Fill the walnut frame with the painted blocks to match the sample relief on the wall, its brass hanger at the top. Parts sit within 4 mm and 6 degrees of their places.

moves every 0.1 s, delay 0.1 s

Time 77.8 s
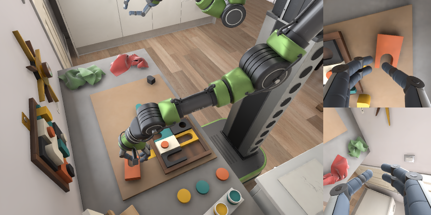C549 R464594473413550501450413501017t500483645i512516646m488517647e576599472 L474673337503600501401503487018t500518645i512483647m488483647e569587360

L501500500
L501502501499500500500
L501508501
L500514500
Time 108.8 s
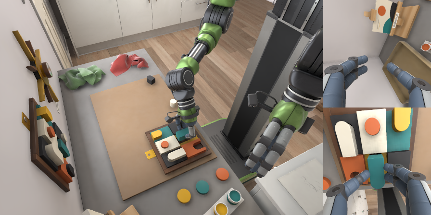C549 R521670364499600502458497591026t500478645i512521646m488520646e556596452 L545595292443550435533586538038t500528645i512473647m488473647e618599377

hold
hold
R500500501500499500500
R500501500501498500500
R500503500
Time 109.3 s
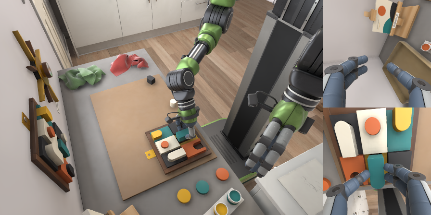C549 R521671364499600503457497590026t500478645i512521646m488520646e556596452 L545595292443550435533587538038t500528645i512473647m488473647e618599377

R500505500
R501507501
R501507501
R501508502
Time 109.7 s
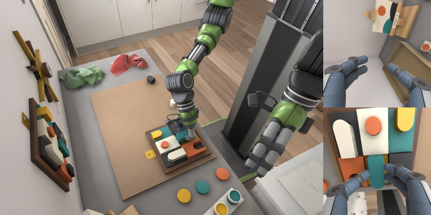C549 R521673364499600503457497590026t500478645i512521646m488520646e556596451 L545595292443550435533586538038t500528645i512473647m488473647e618599377

R500509501
R500510501
R500508501500500500500
R501506501
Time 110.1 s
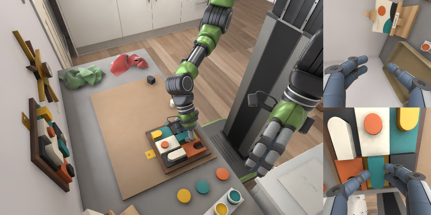C549 R521676364499600503457497590026t500478645i512521646m488520646e555596450 L545595292443550435533586538038t500528645i512473647m488473647e618599377

hold
hold
R500500501
hold
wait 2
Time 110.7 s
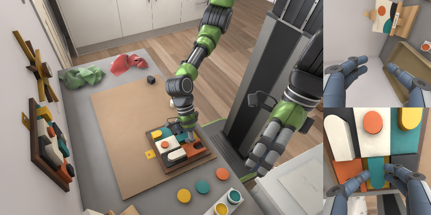C549 R521677364500600504457497590026t500478645i512521646m488520646e555596449 L545595292443550435533586538038t500528645i512473647m488473647e618599377

Rt500505499i500496499m500495499
R501498501t500501500i500499500m500499500
R501496501t500499500i500502500m500502500
R501493501t500497500i500503500m500503500
R500484502t500496500i500504500m500504500
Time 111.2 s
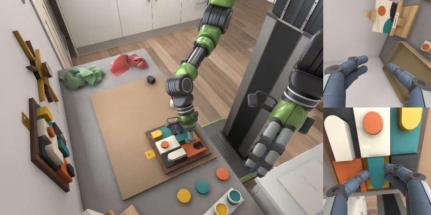C549 R521676364500600503457497590029t500476645i512522646m488522647e555596450 L545595292443550435533586538038t500528645i512473647m488473647e618599377

R500476505498501501500m500504500
R498476515492504503500i500503500m500504500
R497480528484507507500
R495488546477511510500
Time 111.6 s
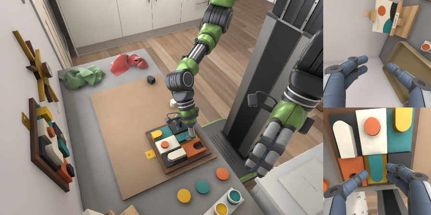C549 R521670366498600499459500591037t500472645i512526646m488526647e559598458 L545595292443550435533586538038t500528645i512473647m488473647e618599377

R493493561473515512500i500501500
R490497572478518511500
R488499576487520507500t500499500
R487501575501521499500
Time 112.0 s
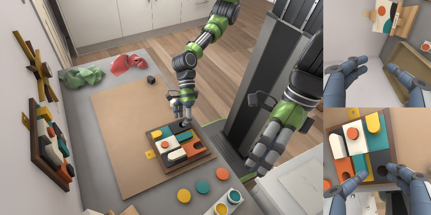C549 R518667381486596476470519594038t500472645i512527646m488527647e573599478 L545595292443550435533587538038t500528645i512473647m488473647e618599377

R487504570513520491500
R488509561520518485500
R489513551521515483500
R492513536517511486500
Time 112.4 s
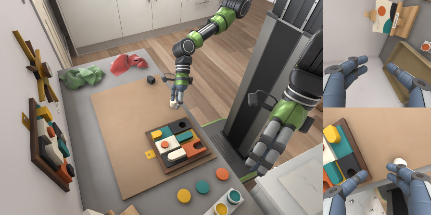C549 R514669407489599489495511599039t500472645i512527646m488527647e583597484 L545595292443550435533587538038t500528645i512473647m488473647e618599377

R495510523512507490500
hold
hold
hold
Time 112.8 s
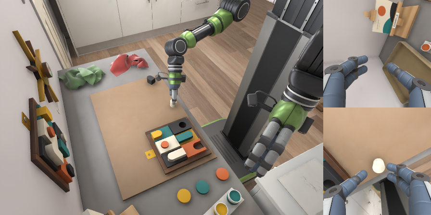C549 R512672414500600502503498600039t500471645i512527646m488527647e580598481 L545595292443550435533586538038t500528645i512473647m488473647e618599377

R501500501
hold
hold
R500501501t500502500i500498500m500498500
R500502501t500506499i500496499m500495499
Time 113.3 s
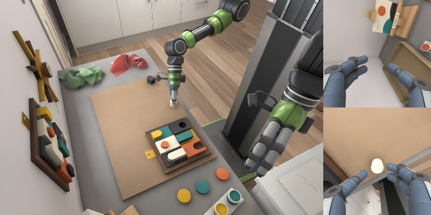C549 R512673415500600503503497600038t500472645i512527646m488527647e580598481 L545595292443550435533587538038t500528645i512473647m488473647e618599377

R500506500t500502500i500498500m500497500
R501510500t500499500i500501500m500501500
R501513500m500502500
R501513501i500501500
